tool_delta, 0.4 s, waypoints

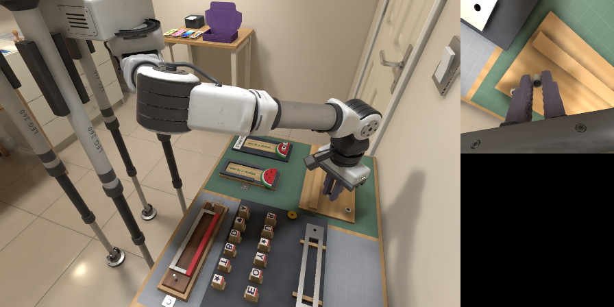R 244 504 413, 0 100 0, -50 0 87, 13. Base. Camera 563, -2 66 75, 100 3 0

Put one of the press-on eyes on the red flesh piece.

R545612498499500445496 B500500500
